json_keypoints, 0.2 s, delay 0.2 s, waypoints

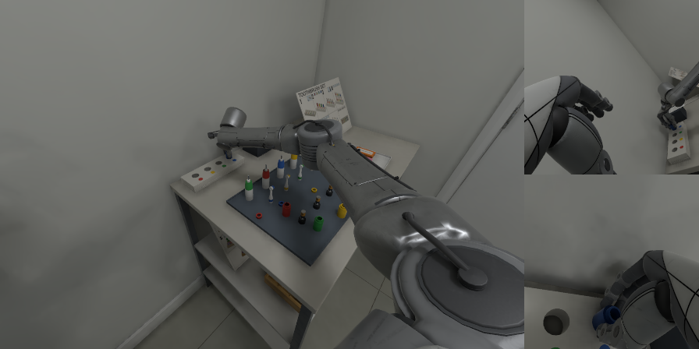R 890 -346 58, 6 -4 -100, 98 -20 6, 19, tips 16 34 134, 26 67 135, 6 70 135, -11 47 60. L 561 226 369, 42 -51 -75, -44 61 -66, 104, tips 9 10 133, 25 -112 135, 6 -113 135, -11 -113 131. Base. Head -32 37. Camera 130 -46 550, 67 -42 -61, -53 -85 0
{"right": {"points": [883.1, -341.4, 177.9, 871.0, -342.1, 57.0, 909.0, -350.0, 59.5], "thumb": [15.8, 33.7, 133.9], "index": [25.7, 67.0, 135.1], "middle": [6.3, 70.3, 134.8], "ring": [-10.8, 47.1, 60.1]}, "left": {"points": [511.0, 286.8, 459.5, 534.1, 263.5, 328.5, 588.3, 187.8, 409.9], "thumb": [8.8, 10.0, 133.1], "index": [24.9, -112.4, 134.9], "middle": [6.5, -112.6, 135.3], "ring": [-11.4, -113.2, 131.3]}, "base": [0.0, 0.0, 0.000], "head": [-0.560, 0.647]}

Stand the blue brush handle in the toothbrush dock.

{"right": {"points": [883.1, -341.6, 173.0, 877.4, -343.2, 52.5, 901.6, -348.3, 54.0], "thumb": [13.8, 46.7, 129.9], "index": [24.7, 61.9, 133.7], "middle": [6.9, 64.4, 132.7], "ring": [-10.8, 46.5, 60.0]}, "left": {"points": [511.2, 286.3, 459.5, 534.3, 263.1, 328.5, 588.5, 187.3, 409.9], "thumb": [8.8, 9.9, 133.1], "index": [24.9, -112.5, 134.8]}, "base": [0.0, -0.2, 0.001], "head": [-0.547, 0.645]}
